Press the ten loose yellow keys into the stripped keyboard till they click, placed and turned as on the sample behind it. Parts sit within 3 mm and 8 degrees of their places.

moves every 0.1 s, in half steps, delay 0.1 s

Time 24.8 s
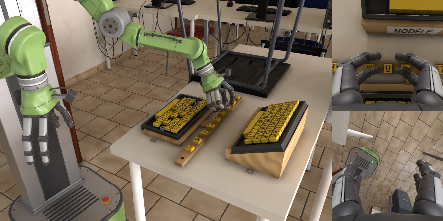C531 R428613407502600500489501401126t518426647i518574647m482574647r482426647e373578455 L554653506548582469446500416026t518521631i518479631m482479631r482521631e452577540

hold
L498508500
L498516498498500500500
L498516498
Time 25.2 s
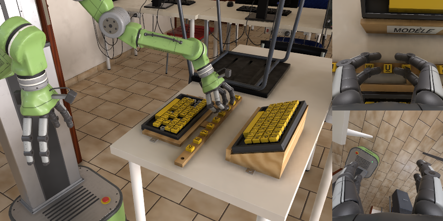C531 R428613407502600501489501401126t518426647i518574647m482574647r482426647e373578455 L554655506547582469446500416026t518521631i518479631m482479631r482521631e452577540

L498512500t500497500i500503500m500503500r500497500
L498508500t500492500i500505500m500509500r500495500
Lt500490500i500505500m500505500r500495500
L498500500t500497500i500505500m500505500r500495500
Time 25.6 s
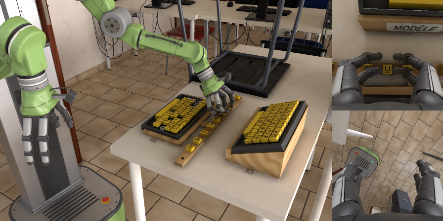C531 R428613407502600500489501401126t518426647i518574647m482574647r482426647e373578455 L554657506547582469446499416013t518513631i518484631m482484631r482517631e453577540

Lt500499500i500505500m500504500r500494500
Lt500499500i500504500m500501500r500499499
Li500503500m500501499r500500499
Lt500500499i500503498m500505497r500495497
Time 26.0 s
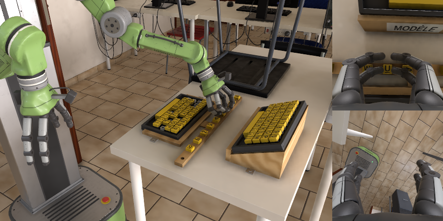C531 R428613407502600501489501401126t518426647i518574647m482574647r482426647e373578455 L554657506547582469446500416008t518512631i518488631m482484632r482517631e454577540

L498498500t500498497i500506496m500509495r500490495
L498492500t500496496i500510494m500514493r500486493
L498486500t500495497m500514492r500485492
L498478500
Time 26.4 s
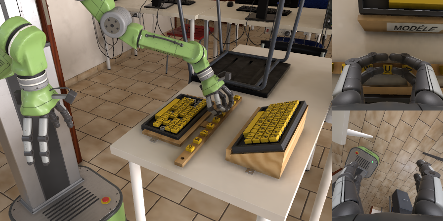C531 R428613407502600501489501401126t518426647i518574647m482574647r482426647e373578455 L554656506547582469446500416000t518509627i518496626m482484631r482517631e453577540

L496470501t500500501i500501500m500512494r500487494
L477464498t500504502i500494503m500506497r500494497
L456460493t500505502m500505498r500495498
L427466487t500502501i500496502m500507497r500493497
